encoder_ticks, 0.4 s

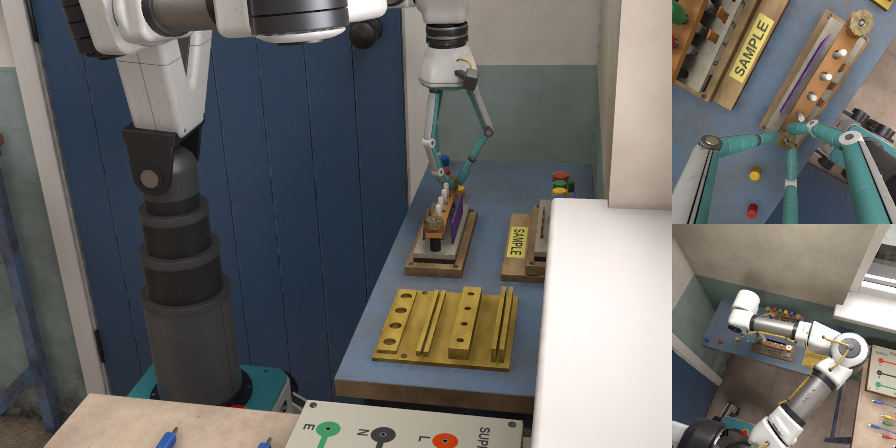R joints 105 34 -100 124 94 -81 -92, 493 -40 78, 1 0 -100, -100 -1 -1, 19, tips 0 -14 200, 18 -1 201, -6 14 200. Torso joints 280. Base. Camera 668 -1287 569, -25 88 -41, 97 25 -7
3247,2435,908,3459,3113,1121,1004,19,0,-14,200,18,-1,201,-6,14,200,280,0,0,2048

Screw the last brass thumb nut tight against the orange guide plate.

3248,2438,907,3463,3112,1118,1014,9,0,-18,199,5,6,196,-19,5,198,280,0,0,2048
